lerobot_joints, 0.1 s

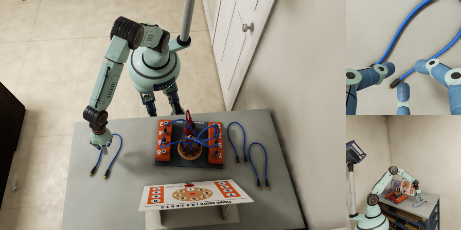R joints 51 33 93 10 38 -115, 353 -459 83, 12 -15 -98, 54 84 -6, 30, tips 0 -21 146, 23 13 148, -18 11 147. Torso joints 272. Base. Camera 906 -359 1213, -44 21 -87, 44 90 0
{"j1.pos": 51.4, "j2.pos": 33.2, "j3.pos": 92.7, "j4.pos": 9.9, "j5.pos": 38.4, "j6.pos": -115.5, "grip.pos": 21, "thumb_x.pos": 0.0, "thumb_y.pos": -21.3, "thumb_z.pos": 146.3, "index_x.pos": 22.7, "index_y.pos": 13.1, "index_z.pos": 148.2, "middle_x.pos": -18.3, "middle_y.pos": 10.7, "middle_z.pos": 146.6, "t1.pos": 272.2, "forward.pos": 0.0, "left.pos": 0.0, "turn_left.pos": 0.0}

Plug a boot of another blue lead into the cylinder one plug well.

{"j1.pos": 51.8, "j2.pos": 41.4, "j3.pos": 72.3, "j4.pos": 7.4, "j5.pos": 55.6, "j6.pos": -104.8, "grip.pos": 19, "thumb_x.pos": 0.0, "thumb_y.pos": -20.9, "thumb_z.pos": 146.2, "index_x.pos": 18.9, "index_y.pos": 10.7, "index_z.pos": 147.2, "middle_x.pos": -18.3, "middle_y.pos": 10.6, "middle_z.pos": 146.6, "t1.pos": 272.2, "forward.pos": 0.1, "left.pos": -0.2, "turn_left.pos": 0.0}
